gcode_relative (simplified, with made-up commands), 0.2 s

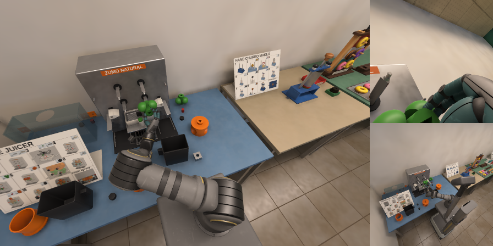R 563 118 244, 99 4 11, -2 -87 49, 32, tips 13 14 104, 18 58 105, 3 60 105. Base. Camera 11 133 784, 60 -23 -77, -36 -93 0

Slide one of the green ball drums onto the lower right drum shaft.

G91 G1 X20.1 Y0.0 Z-0.1 A0.0 B0.0 C0.0 S17.3
